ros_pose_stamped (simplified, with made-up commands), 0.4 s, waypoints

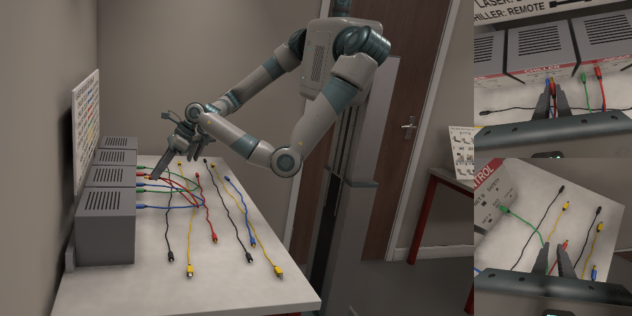R 515 -253 104, 16 -47 -87, -95 -32 0, 20. L 690 71 143, 50 1 -87, 1 -100 0, 14. Base. Camera 754 1286 598, -26 -92 -29, -96 24 11
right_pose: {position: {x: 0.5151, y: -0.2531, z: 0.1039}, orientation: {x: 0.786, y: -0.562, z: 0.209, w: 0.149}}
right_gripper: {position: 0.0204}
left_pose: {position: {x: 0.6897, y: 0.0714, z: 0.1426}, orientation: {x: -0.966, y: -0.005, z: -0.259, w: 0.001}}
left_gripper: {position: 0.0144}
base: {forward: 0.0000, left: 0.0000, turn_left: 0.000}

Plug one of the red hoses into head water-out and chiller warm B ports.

right_pose: {position: {x: 0.4788, y: -0.2852, z: 0.0698}, orientation: {x: 0.684, y: -0.682, z: 0.184, w: 0.184}}
left_pose: {position: {x: 0.7012, y: 0.0643, z: 0.1116}, orientation: {x: -0.966, y: -0.005, z: -0.260, w: 0.001}}
left_gripper: {position: 0.0000}
